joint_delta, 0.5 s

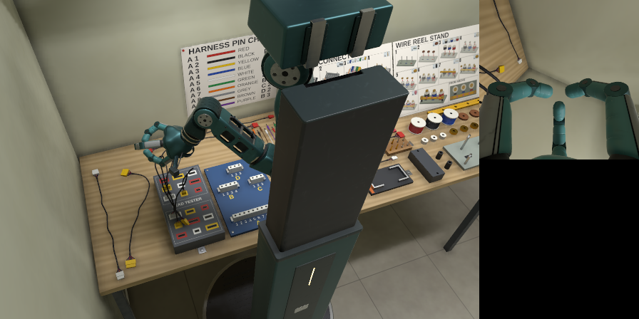R joints -52 -12 141 12 -99 7, 280 325 1064, 49 80 -34, 37 16 91, 22, tips 0 -19 136, 16 9 137, -17 10 136. Torso joints 775. Base. Camera -571 385 1924, 61 -26 -75, -37 -93 2

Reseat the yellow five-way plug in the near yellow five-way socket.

R453503502491480627501i500500499m500500500 B500500500
